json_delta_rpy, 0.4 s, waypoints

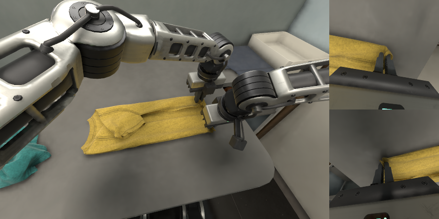R 364 -154 798, 27 5 -96, -19 98 0, 5. L 482 -131 797, 10 2 -99, 19 -98 0, 7. Base. Head 0 50. Camera 116 0 1174, 64 0 -77, 0 -100 0

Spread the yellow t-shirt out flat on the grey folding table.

{"right": {"position": {"x": -0.9, "y": 2.3, "z": -3.0}, "rotation": {"roll": 0.0, "pitch": 0.3, "yaw": 0.0}, "grip": 0.05}, "left": {"position": {"x": -0.1, "y": 3.2, "z": -3.1}, "rotation": {"roll": 0.1, "pitch": 0.1, "yaw": 0.0}}, "base": {"forward": 0.0, "left": 0.1, "turn_left": 0.0}}
